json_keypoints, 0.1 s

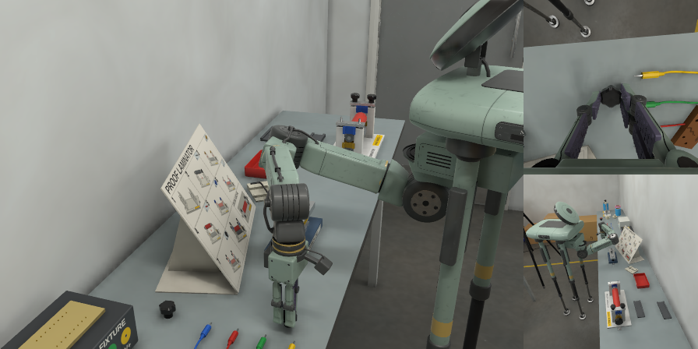R 317 440 43, 0 1 -100, -26 97 1, 32. Base. Camera -208 1134 735, 59 -70 -41, -77 -64 -3
{"arm": {"points": [316.6, 438.4, 162.5, 323.4, 414.9, 42.2, 310.1, 465.0, 42.8]}, "base": [0.0, 0.0, 0.000]}

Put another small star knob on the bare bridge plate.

{"arm": {"points": [323.0, 413.3, 197.8, 332.9, 404.8, 76.5, 319.2, 446.6, 80.5]}, "base": [0.1, -0.1, 0.000]}
